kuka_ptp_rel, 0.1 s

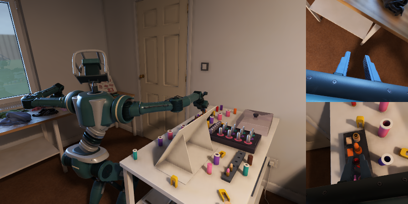R joints 100 66 -104 57 -86 49 3, 614 -603 103, 62 -13 -77, -21 -98 0, 14. L joints 83 132 -74 121 70 -92 -100, 145 649 139, -2 50 -86, 100 4 0, 33. Torso joints 253. Base. Camera -765 -830 603, 85 43 -30, 44 -90 -3

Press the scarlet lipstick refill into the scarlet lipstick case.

R: PTP_REL {A1 -0.25, A2 0.02, A3 -0.01, A4 0.03, A5 0.03, A6 -0.26, A7 0.02}
R: GRIP(7.3)
